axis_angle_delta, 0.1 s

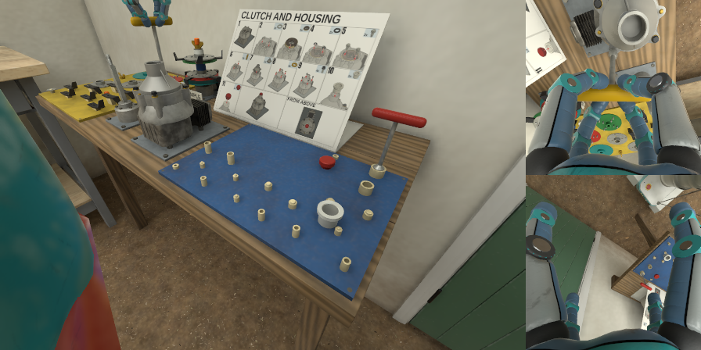R 382 -249 1301, 0 0 -100, 0 100 0, 126, tips 0 -73 123, 72 0 123, 0 72 123, -72 0 123. L 359 652 1053, 0 1 -100, -80 -60 -1, 18, tips 0 15 122, 16 0 122, 0 -17 122, -16 0 122. Base. Head 47 37. Camera 135 63 1089, 54 58 -61, 73 -68 0

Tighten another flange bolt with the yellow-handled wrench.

right position: 0.0 0.0 0.0
left position: 0.1 0.0 0.4; rotation: 0.00 0.02 1.00 2.5; gripper: 0.4; thumb: -0.2 -1.7 -1.0; index: -1.7 0.6 -0.9; middle: -0.8 2.0 -1.1; ring: 2.4 0.5 -1.5
base: 0.0 0.0 0.0
head: -0.1 0.0
